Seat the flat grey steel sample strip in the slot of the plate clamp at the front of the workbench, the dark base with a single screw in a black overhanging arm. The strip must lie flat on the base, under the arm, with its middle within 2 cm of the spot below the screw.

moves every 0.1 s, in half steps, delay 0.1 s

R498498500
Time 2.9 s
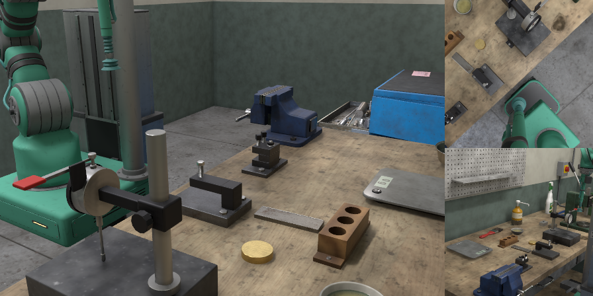C520 R458533439504600498408503462040e400495508

R510496500496498498500
R526492499492496494500
R548492496486492489500
R568496493483488485500
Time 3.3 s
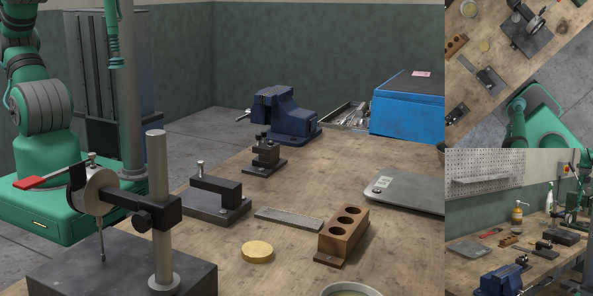C520 R464532438508599493409504458040e399497509

R584506492481482483500
R594518493479476481500e496518504
R596530493481474483500
R594540493483472485500
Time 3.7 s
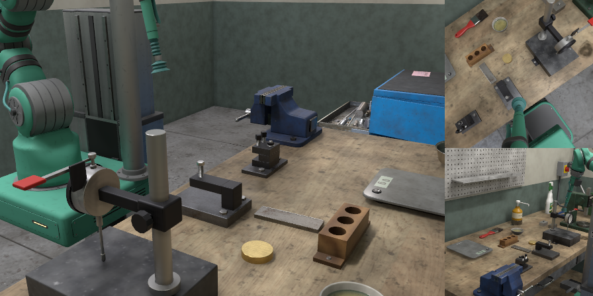C520 R484536437521596481418507443040e400501508

R590552492483470487500
R586558494484468491500
R578566494488468495500
R572574493490468498500
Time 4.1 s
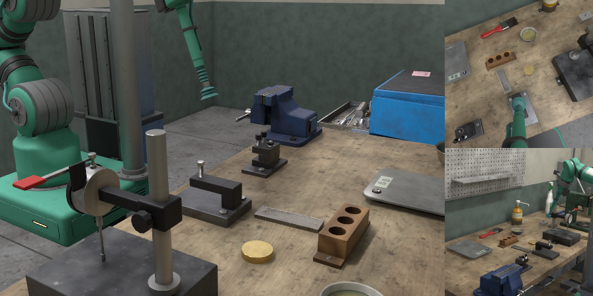C520 R503549435531592477434504425040e404506506

R564580495490468500500
R558586495490470502500
R550590496492472506500
R540594496496474510500
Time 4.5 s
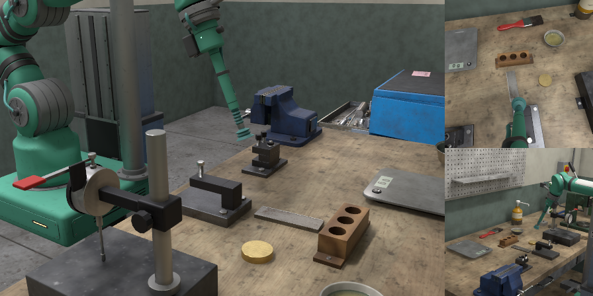C520 R516568434533592479452497412040e410508502

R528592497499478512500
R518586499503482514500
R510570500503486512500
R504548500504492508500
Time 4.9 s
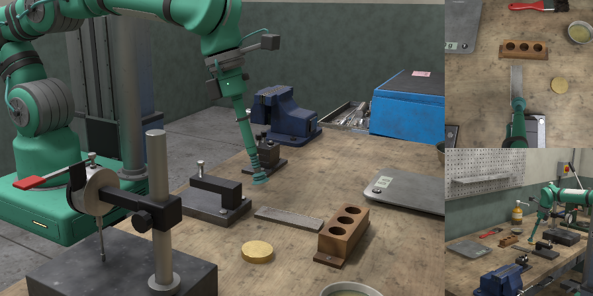C520 R521587434525595484466494406040e420511496

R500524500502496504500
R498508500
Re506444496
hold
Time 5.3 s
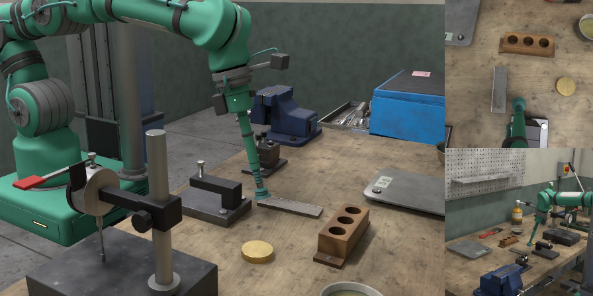C520 R522590434524596485468494406040e421511495

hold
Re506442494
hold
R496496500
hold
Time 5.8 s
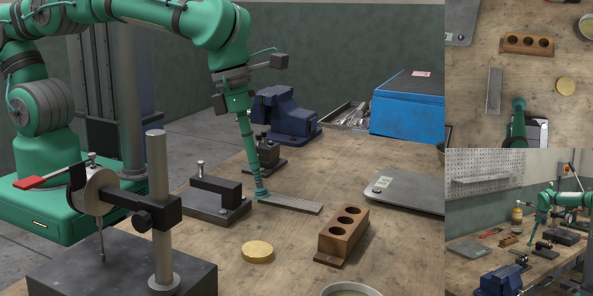C520 R522590434524596485468494406040e421511495

hold
R500496502
R514492505504500504500
R528490507506500508500
R538490508506500510500
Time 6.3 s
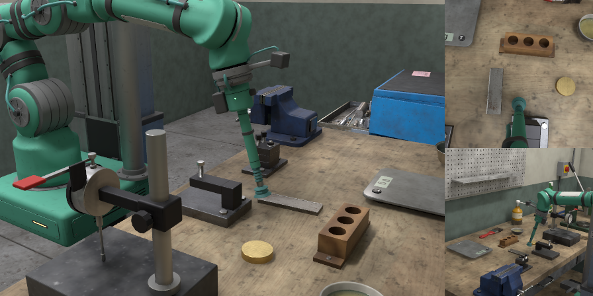C520 R524589435522597487468495406040e426511493

R542490508506500510500
R544490508508500510500
R542494508508500510500
R540500510506500508500
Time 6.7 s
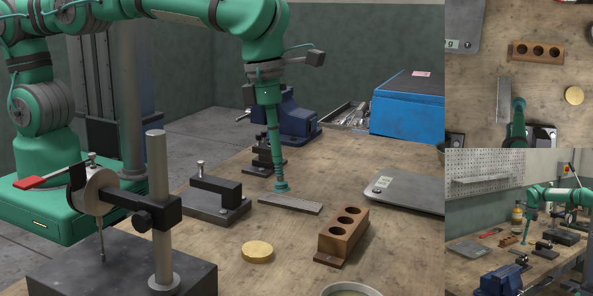C520 R533588436513599492468497405040e440511487

R540506510506500508500
R540510508506500510460
R534522508508500510500
R526534507508500510500
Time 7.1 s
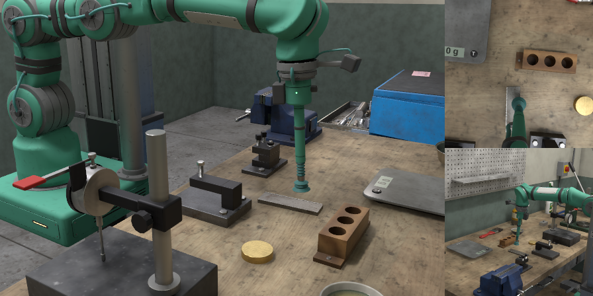C520 R542590438505600497468498405040e453515483

R514534505506500506500
R504528500502500502500
R498518500500500500500
R496516500
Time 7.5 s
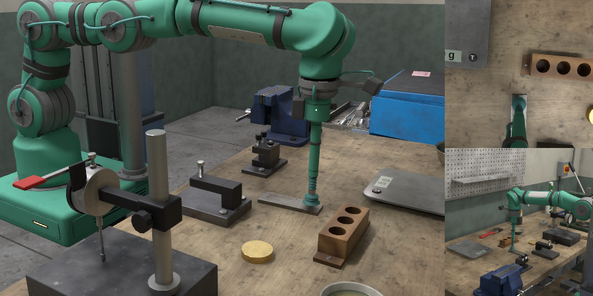C520 R545597439500600500468500405000e458519481

R498508500
hold
hold
R498486498
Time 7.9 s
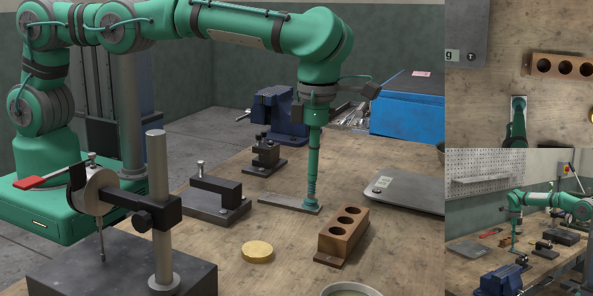C520 R545598439500600500468500405000e458519481

R498468498
R500454500
R498456500
R498472500
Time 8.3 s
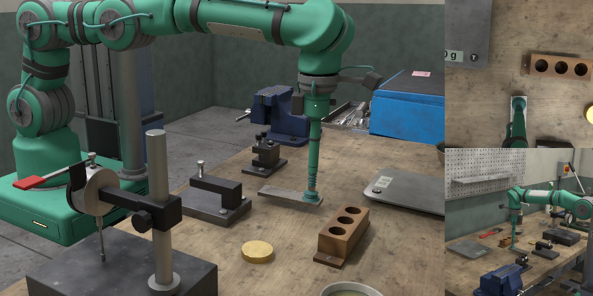C520 R545592439500600500468500405000e458516481

hold
hold
hold
R490496506502492500500
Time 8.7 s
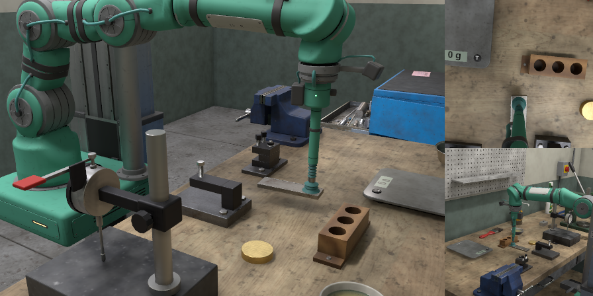C520 R545590439500600500468500405000e458516481

R479494513502484500500
R467492522500478500500
R459494530500472502500
R454498534500466502500
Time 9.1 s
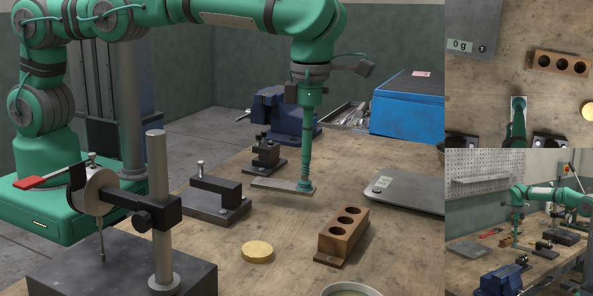C520 R540589443501600500481500402000e451511485

R454504534502462502500
R455504530502462502500
R455504524502464502500
R457502518502464502500
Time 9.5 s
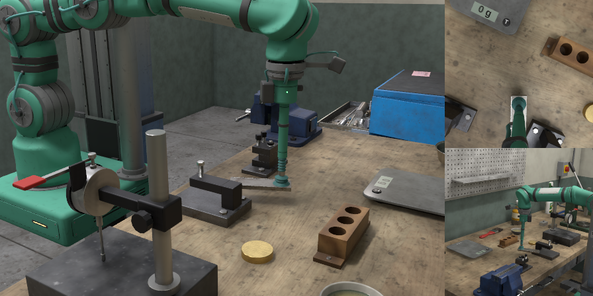C520 R530591449500600500509500400000e441507490

R459500514502462502500
R461498510500462502500
R462498506500464500500
R464496504500464500500
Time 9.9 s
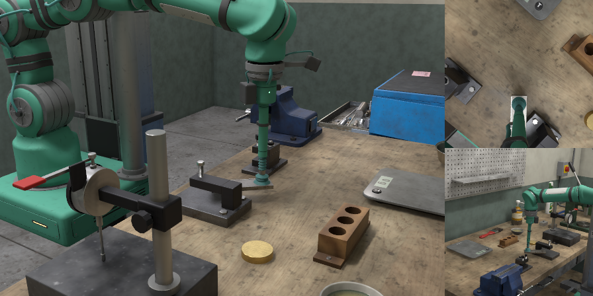C520 R521591452500600500537500407000e433503493

R464496502500462502500
R462498502500462502500
R462498500502464502500
R464496498502464502500
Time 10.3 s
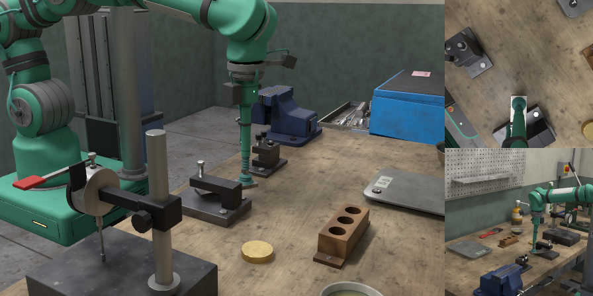C520 R513591453501600500561500421000e427500495

R464498498500464502500
R464496498500462502500
R464496498500462502500
R466498496500466502500
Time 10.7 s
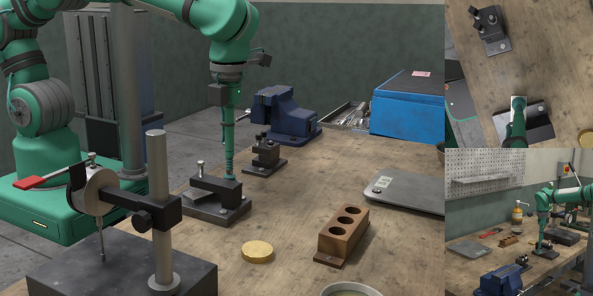C520 R506591453500600501581500442000e421498497

R468500496500470500500
R476502499500476500500
R484502499498484502500
R492506500498492502500
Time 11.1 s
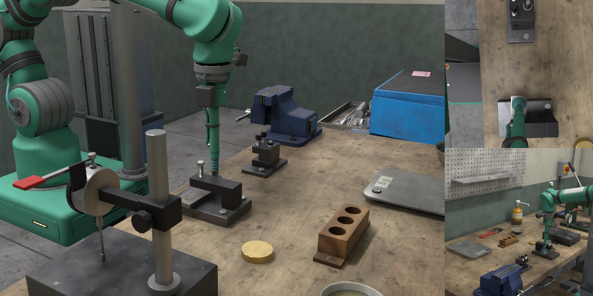C520 R500592452500600501591500460000e417497499

R496508500
R498506498
R500500498500500500500
hold
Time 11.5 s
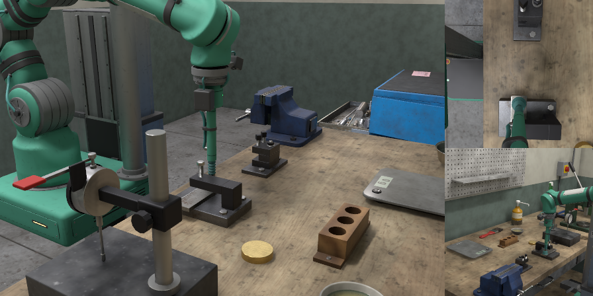C520 R499593452500600500592500462000e417497499

hold
R500500500500500500530
hold
hold
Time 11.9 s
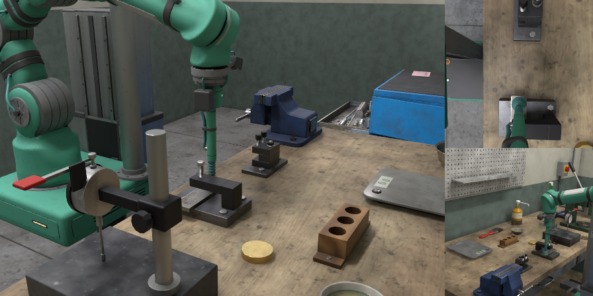C520 R499593452500600500592500462000e417497499

hold
R498500500
hold
R498490500
R498476500
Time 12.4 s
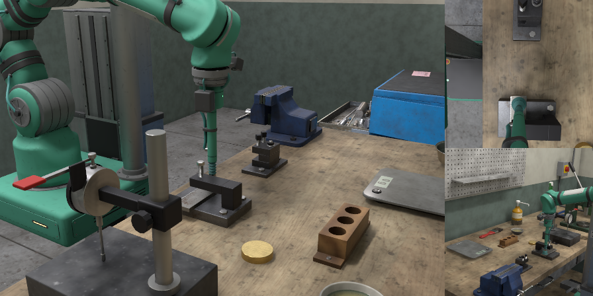C520 R499593452500600500592500462040e417497499

R498460504496500494500
R498448508493500486500
R495436514487500477500
R491428520485500473500
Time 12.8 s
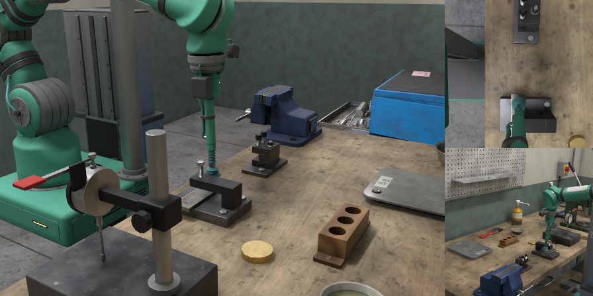C520 R499584453507600496592492462040e408495504

R489424523483500471500
R487430525485500473500
R487442525487500477500
R487458517491500484500
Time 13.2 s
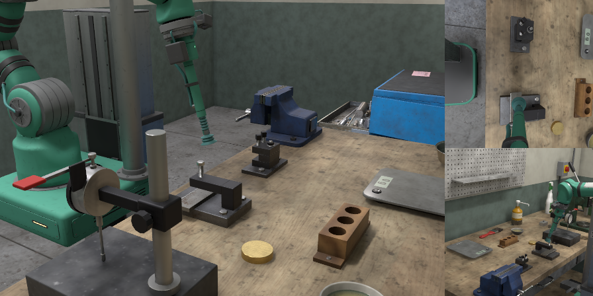C520 R497569458528595484588468464040e388496515

R492474510494500492500
R496488504
R498496500500500500500
hold
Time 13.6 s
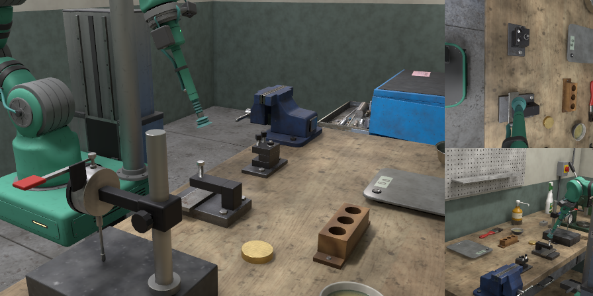C520 R496564460533592481586462466040e383497517

hold
hold
hold
hold
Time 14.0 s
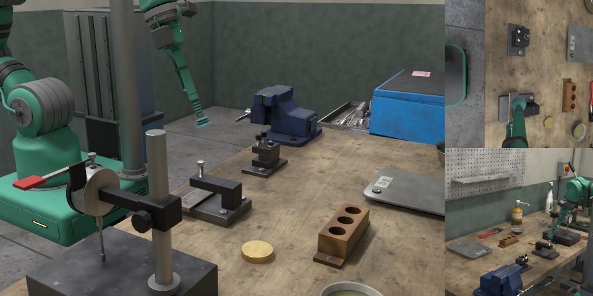C520 R495565460533592481586462466040e383497517

hold
hold
hold
hold
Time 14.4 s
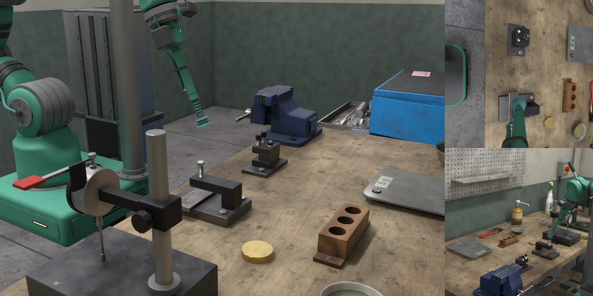C520 R495565460533592481586462466040e383497517

hold
hold
hold
hold
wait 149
done
